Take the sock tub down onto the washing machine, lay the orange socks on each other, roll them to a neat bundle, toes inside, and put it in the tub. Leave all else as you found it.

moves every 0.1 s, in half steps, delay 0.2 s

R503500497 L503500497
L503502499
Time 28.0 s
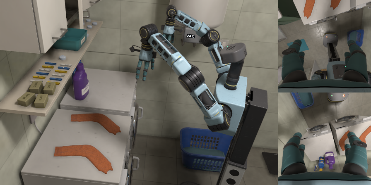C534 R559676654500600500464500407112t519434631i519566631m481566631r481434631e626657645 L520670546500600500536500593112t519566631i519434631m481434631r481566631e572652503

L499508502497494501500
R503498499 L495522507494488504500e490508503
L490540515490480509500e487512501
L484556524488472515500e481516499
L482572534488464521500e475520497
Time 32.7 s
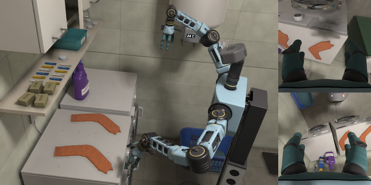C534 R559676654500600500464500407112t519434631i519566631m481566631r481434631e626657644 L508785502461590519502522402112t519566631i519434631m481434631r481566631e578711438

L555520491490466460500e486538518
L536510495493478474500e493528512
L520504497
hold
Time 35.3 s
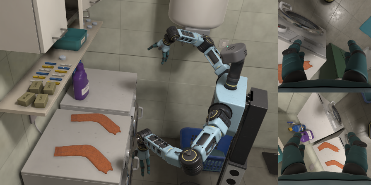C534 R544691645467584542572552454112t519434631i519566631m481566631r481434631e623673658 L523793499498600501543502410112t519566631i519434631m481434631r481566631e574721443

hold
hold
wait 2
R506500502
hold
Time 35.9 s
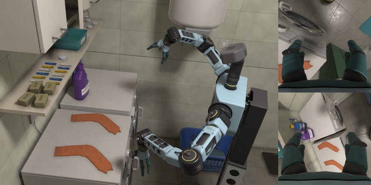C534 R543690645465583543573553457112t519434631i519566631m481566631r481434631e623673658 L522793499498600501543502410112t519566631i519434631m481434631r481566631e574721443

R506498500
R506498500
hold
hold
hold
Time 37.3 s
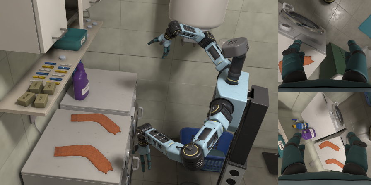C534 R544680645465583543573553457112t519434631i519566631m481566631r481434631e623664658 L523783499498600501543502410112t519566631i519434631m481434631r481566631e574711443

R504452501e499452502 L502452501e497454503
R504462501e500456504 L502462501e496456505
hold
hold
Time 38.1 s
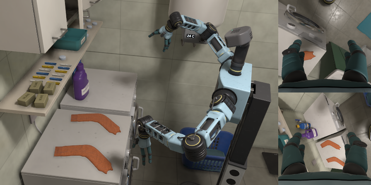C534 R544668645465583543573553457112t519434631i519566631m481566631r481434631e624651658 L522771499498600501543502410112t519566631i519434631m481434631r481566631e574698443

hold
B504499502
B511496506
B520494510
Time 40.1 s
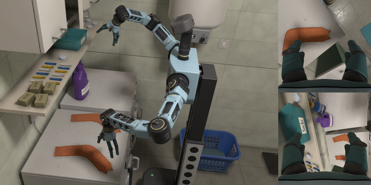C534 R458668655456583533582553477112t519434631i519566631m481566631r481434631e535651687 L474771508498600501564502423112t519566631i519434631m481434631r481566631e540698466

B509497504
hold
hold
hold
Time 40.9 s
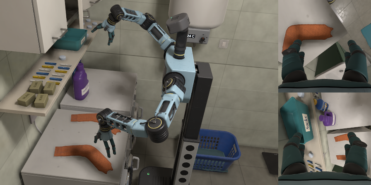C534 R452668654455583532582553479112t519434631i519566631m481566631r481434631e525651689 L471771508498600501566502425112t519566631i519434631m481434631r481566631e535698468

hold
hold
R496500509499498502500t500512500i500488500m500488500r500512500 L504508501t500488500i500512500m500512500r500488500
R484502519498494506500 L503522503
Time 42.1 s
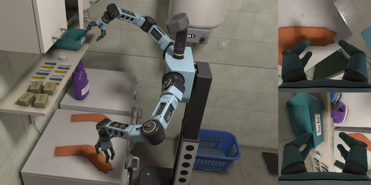C534 R434670668439578515577562488066t519460631i519542631m481542631r481458631e527658696 L471791509500600500568500427066t519540631i519458631m481458631r481542631e532706471

R484500519497494507500t500503500i500495500m500495500r500505500 L504522501t500493500i500512500m500512500r500488500
Rt500502499i500497499m500497499r500503499 Lt500495500i500510500m500510500r500490500
Rt500508498i500490498m500490498r500510498 Lt500496500i500506500m500506500r500495500
Rt500503499i500495499m500495499r500505499 Lt500497499i500504499m500504499r500496499
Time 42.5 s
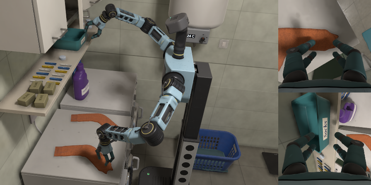C534 R428671673434575509574567490049t519468631i519533631m481533631r481467631e528662699 L471798510500600500569500427043t519528631i519469631m481469631r481531631e531710474

Rt500499500i500500501m500500501r500500501 Lt500490498i500512497m500512497r500487497
Rt500496501i500504501m500504501r500496501 L502498501498500499500t500499500i500501500m500501500r500498500
hold
R503500499
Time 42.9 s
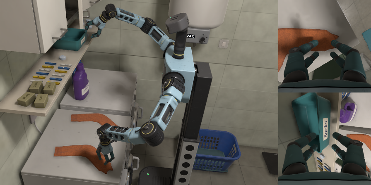C534 R428671673434574509574567490040t519472630i519527630m481527630r481472630e528662699 L471798510500600500569501427030t519523630i519477631m481477631r481524631e531710474

R503500497
Li500499500m500499500
hold
hold
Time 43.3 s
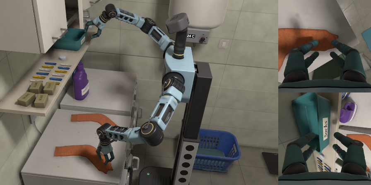C534 R428671673434574509574567490046t519469631i519531631m481531631r481469631e528662699 L471798510500600500569500427031t519524631i519476631m481476631r481523631e531711474

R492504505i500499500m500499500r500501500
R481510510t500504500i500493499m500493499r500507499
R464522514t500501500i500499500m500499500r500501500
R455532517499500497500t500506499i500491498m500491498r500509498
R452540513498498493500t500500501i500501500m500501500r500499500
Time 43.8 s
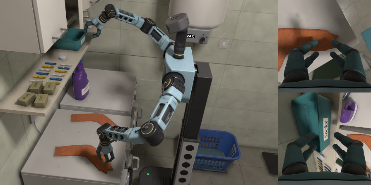C534 R426672674434574509574567490044t519469631i519530631m481530631r481470631e527662698 L471798510500600500569500427031t519524631i519476631m481476631r481523631e531711474

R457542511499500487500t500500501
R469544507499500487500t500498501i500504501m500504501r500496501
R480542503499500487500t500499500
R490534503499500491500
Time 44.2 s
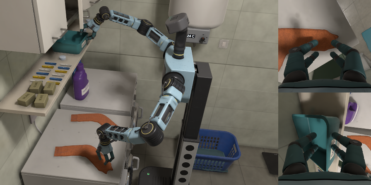C534 R418679676437577508577563490039t519472631i519527631m481526631r481474631e521664693 L471798510500600500569500427031t519524631i519476631m481476631r481523631e531711474

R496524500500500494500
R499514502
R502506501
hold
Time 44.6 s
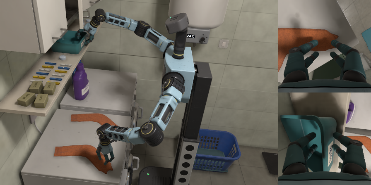C534 R415685676443582507581558490042t519471631i519529631m481529631r481471631e518665689 L471798510500600500569500427031t519524631i519476631m481476631r481523631e531711474

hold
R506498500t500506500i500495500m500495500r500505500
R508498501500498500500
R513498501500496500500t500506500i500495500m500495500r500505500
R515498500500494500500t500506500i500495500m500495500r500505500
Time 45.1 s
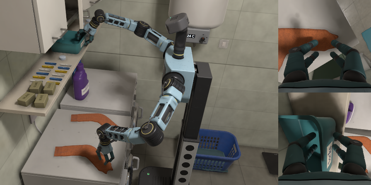C534 R415686676443582507581557490041t519472631i519528631m481528631r481472631e517665689 L471798510500600500569500427031t519524631i519476631m481476631r481523631e531711474

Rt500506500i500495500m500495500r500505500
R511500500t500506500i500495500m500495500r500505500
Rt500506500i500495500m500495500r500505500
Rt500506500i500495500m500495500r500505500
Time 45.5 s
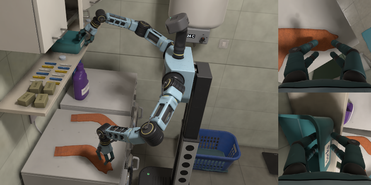C534 R416686676443582506581557492026t519480631i519522631m481522631r481478631e519665691 L471798510500600500569500427031t519524631i519476631m481476631r481523631e531711474

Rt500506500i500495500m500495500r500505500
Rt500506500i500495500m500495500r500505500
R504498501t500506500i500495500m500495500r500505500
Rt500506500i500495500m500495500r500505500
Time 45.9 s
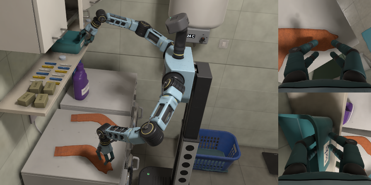C534 R417686676443582506582557492014t519487631i519517631m481517631r481483631e519666691 L471798510500600500569500427031t519524631i519476631m481476631r481523631e531711474

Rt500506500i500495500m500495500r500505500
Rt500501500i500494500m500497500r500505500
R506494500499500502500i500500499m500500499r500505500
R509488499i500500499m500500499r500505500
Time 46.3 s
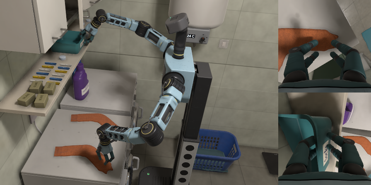C534 R417686676443582506582557492004t519493632i519513632m481513632r481489631e519666691 L471798510500600500569500427031t519524631i519476631m481476631r481523631e531711474

R515478500500500504500t500507497i500492497m500493497r500505498
R519470501500500506500t500514494i500480491m500481492r500515492
R520470499t500519490i500470484m500472485r500523485 L503498499
R515474500t500519489i500469482m500471483r500525484
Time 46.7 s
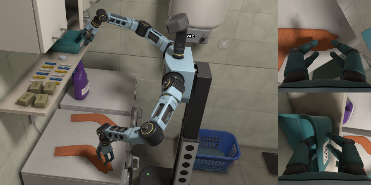C534 R418685676442581506581558492004t519493632i519513632m481513631r481492632e520665692 L471798510500600500569500427031t519524631i519476631m481476631r481523631e531711474

R509484499499500502500m500473484
hold
Ri500472483m500474485
L502500501
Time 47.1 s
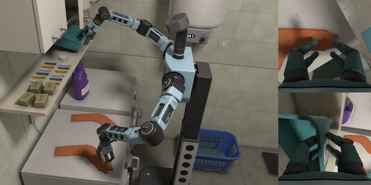C534 R420680676441580506580560492000t519496631i519510631m481509630r481495630e521664693 L471798510500600500569500427031t519524631i519476631m481476631r481523631e531711474

hold
hold
hold
hold
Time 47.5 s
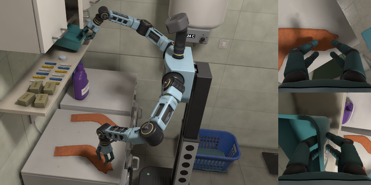C534 R420680676441580506580560492000t519496631i519510631m481509630r481495630e521664693 L471798510500600500569500427031t519524631i519476631m481476631r481523631e531711474

R504498501
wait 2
R517496496
R530496488
R551494479499498502500e528496526
R570492469
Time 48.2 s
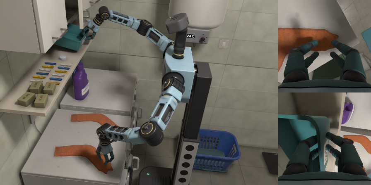C534 R421680676441580506580560492000t519496631i519510631m481509630r481495630e522664694 L471798510500600500569500427031t519524631i519476631m481476631r481523631e531711474

R587488463
R600488458
R606490453
R610492450500500496500
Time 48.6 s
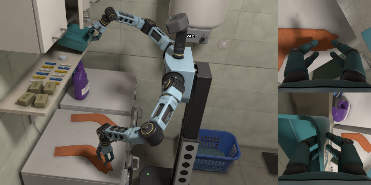C534 R433679670440580505579561493000t519496631i519510631m481509630r481495630e528664700 L471798510500600500569500427031t519524631i519476631m481476631r481523631e531711474

R612496445498500493500
R615500442499500491500
R615504442498498489500
R612512443498498489500e524492509
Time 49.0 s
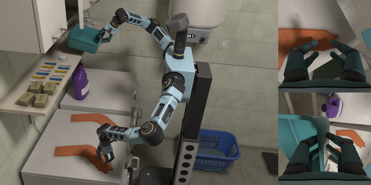C534 R452678662441581505580559492000t519496630i519510631m481509630r481495630e536664705 L471798510500600500569500427031t519524631i519476631m481476631r481523631e531711474

R600534453498500489500e523498511
R587558465498500489500
R567586481498500489500
R550608494498500489500
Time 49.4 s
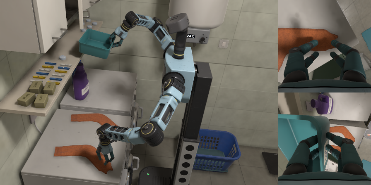C534 R470682652446584505584554492000t519496630i519510631m481509630r481495630e541663707 L471798510500600500569500427031t519524631i519476631m481476631r481523631e531711474

R536622506497500490500
R527626513497498492500
R523626518496498494500
R519626523
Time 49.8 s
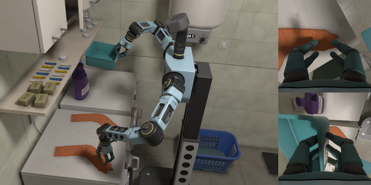C534 R479701651451587504587549492000t519496630i519510631m481509630r481495630e545670711 L471798510500600500569500427031t519524631i519476631m481476631r481523631e531711474

R518624531497500497500
R519620540
R518614552499500497500
R518612563
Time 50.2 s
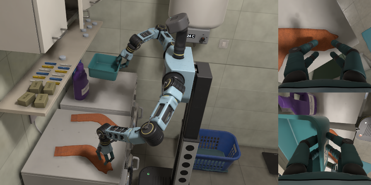C534 R481724656454589502588546491000t519496630i519510631m481509630r481495630e552679715 L471798510500600500569500427031t519524631i519476631m481476631r481523631e531711474

R518610569t500517491i500471483r500524484
R518608574500500500500
R520608574
R520608576501500498500
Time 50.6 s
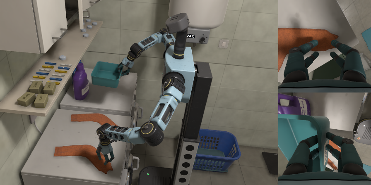C534 R484744666455589502589545491000t519496631i519510631m481509630r481495630e563684717 L471798510500600500569500427031t519524631i519476631m481476631r481523631e531711474

R518608576
R518608576
R517606573
R517606573500502500500
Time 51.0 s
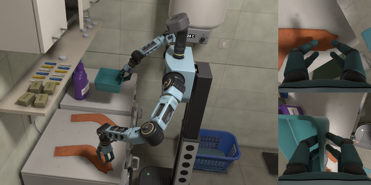C534 R487764679456590502589544492000t519496631i519509631m481509630r481495630e571686717 L471798510500600500569500427031t519524631i519476631m481476631r481523631e531711474

R516604564
R513600554
R509592538
R505584521e448520497
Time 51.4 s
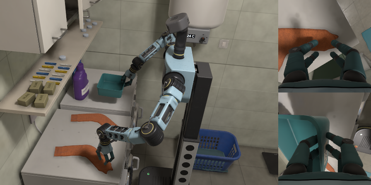C534 R489783691457590502590543491000t519496631i519509631m481509630r481495630e570688717 L471798510500600500569500427031t519524631i519476631m481476631r481523631e531711474

R503574510e451522494
R500560504
R504548500
R503534499500500500500
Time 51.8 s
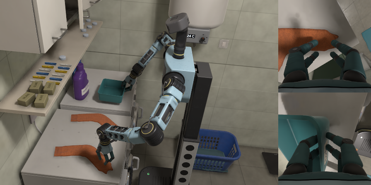C534 R490798695457590502590543491000t519496631i519509631m481509630r481495630e562692716 L471798510500600500569500427031t519524631i519476631m481476631r481523631e531711474

R503520499
R500512500
hold
hold
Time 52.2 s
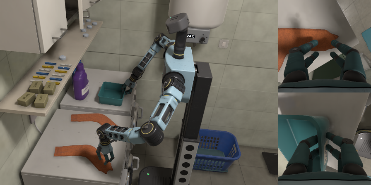C534 R490804695457590502590543491000t519496631i519509631m481509630r481495630e558695715 L471798510500600500569500427031t519524631i519476631m481476631r481523631e531711474

hold
hold
Rt500509496i500485493m500486494r500513493
Rt500501500i500501500m500501500r500501500
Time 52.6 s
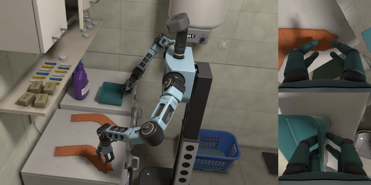C534 R490804695457590502590543491000t519496631i519509631m481509630r481495630e557695715 L471798510500600500569500427031t519524631i519476631m481476631r481523631e531711474

Rt500498500i500502500m500502500r500498500
Rt500496500i500504500m500504500r500496500
Rt500488499i500510500m500511500r500490500
Rt500477499i500524500m500524500r500476500
